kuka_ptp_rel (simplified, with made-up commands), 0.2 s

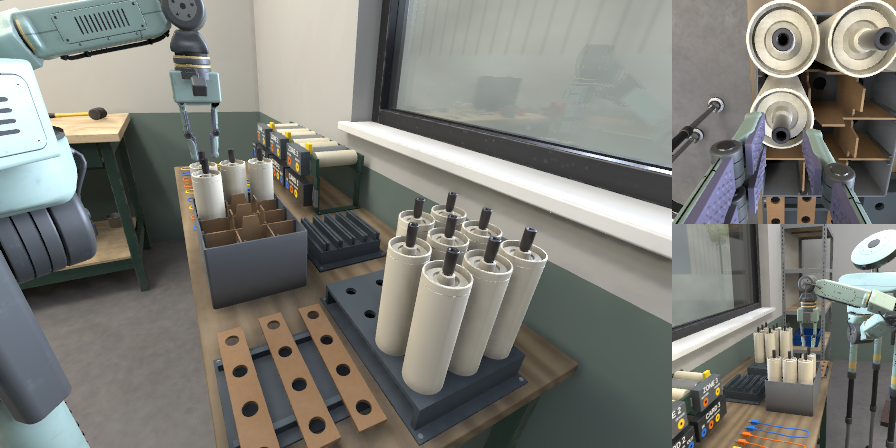R joints -66 113 61 116 56 104 81, 584 4 239, 1 1 -100, 64 -77 0, 28. Torso joints 605. Base. Camera -2 -407 403, 88 18 -44, 22 -97 5

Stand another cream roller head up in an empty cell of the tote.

PTP_REL {A1 2.79, A2 2.78, A3 -1.45, A4 -2.31, A5 -2.65, A6 0.85, A7 -2.24}
